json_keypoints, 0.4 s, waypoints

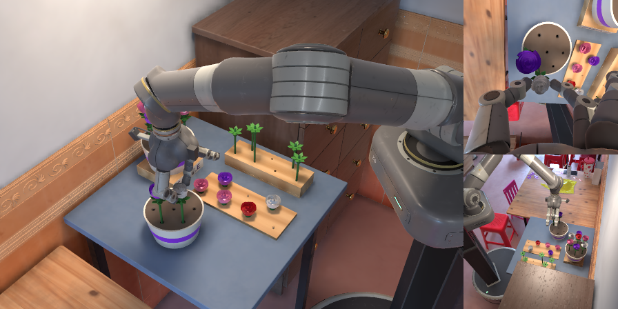R 567 -162 986, -7 -6 -100, -60 -79 9, 34, tips 0 -29 176, 30 121 160, 0 28 178, -30 120 161. Base. Camera 574 713 1827, -11 -75 -65, -99 15 0
{"arm": {"points": [575.1, -154.3, 1105.9, 583.0, -140.7, 984.0, 550.7, -183.5, 989.0], "thumb": [0.0, -29.0, 175.9], "index": [30.3, 121.3, 159.6], "middle": [0.0, 28.2, 178.4], "ring": [-30.3, 119.8, 161.4]}, "base": [0.0, 0.0, 0.000]}

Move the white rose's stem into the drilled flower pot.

{"arm": {"points": [574.9, -154.5, 1106.2, 584.7, -138.6, 984.0, 548.8, -186.1, 989.5], "thumb": [0.0, -32.5, 176.5], "index": [30.3, 121.4, 159.5], "middle": [0.0, 31.4, 178.5], "ring": [-30.3, 120.8, 161.4]}}
